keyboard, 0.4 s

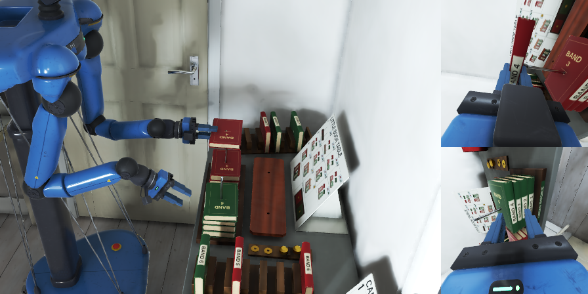R -111 1052 1222, 81 58 5, -58 81 -3, 43. L -8 962 1501, 100 1 -9, -1 100 0, 22. Base. Camera 1209, 1 57 82, 100 -2 0

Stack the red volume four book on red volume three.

L> d2 f3 w6 x22
